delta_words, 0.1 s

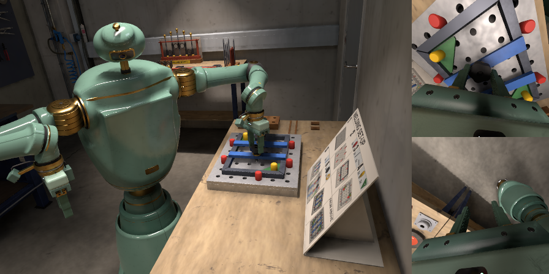R -439 503 708, 1 100 -1, -60 1 80, 50. L 135 572 1093, 0 100 0, -49 0 87, 46. Base. Camera 674, -4 42 91, 99 10 0

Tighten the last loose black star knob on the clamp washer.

R right 0 L right 1 tipaway 1 cw 28 close 9 B500500500
